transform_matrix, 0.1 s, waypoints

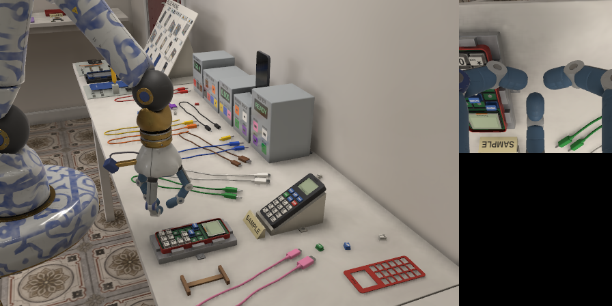R 341 -164 45, 0 -1 -100, 51 86 -1, 18, tips 0 -17 133, 15 8 133, -15 8 133. Base. Camera 188 -949 567, 32 83 -45, 93 -36 0
matrix: -0.860 0.510 -0.003 0.341 0.510 0.860 -0.013 -0.164 -0.004 -0.013 -1.000 0.045; gripper: 0.018; thumb: 0.000 -0.017 0.133; index: 0.015 0.008 0.133; middle: -0.015 0.008 0.133
base: 0.000 0.000 0.000

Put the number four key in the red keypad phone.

matrix: -0.879 0.477 -0.004 0.357 0.477 0.879 -0.007 -0.133 0.000 -0.008 -1.000 0.046; index: 0.014 0.008 0.133
